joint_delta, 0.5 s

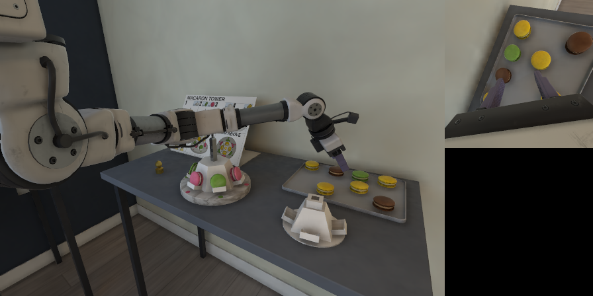R joints -9 77 80 76 113 63 5, 855 -386 938, 35 -44 -83, -91 -36 -19, 62. Torso joints 682. Base. Camera 104 -311 1225, 87 38 -32, 39 -92 -5

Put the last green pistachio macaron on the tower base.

R624480440273436416539500 B500500500
